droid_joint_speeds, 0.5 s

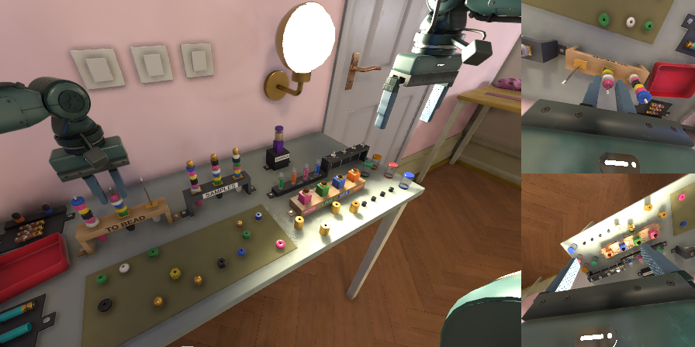R joints -23 126 27 82 -57 94 -171, 439 -445 1032, 0 0 -100, 0 100 0, 110. L joints 106 31 -105 77 105 -86 59, 548 177 890, 0 -1 -100, -26 97 -1, 27. Torso joints 265. Base. Camera 113 -26 1208, 77 -24 -59, -30 -96 0

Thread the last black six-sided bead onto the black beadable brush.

[0.00, 0.00, 0.00, 0.00, 0.00, 0.00, 0.00, 0.00, 0.03, 0.08, 0.03, 0.55, -0.04, 0.07, 0.54, 0.75, 0.000, 0.000, 0.000, 0.000]
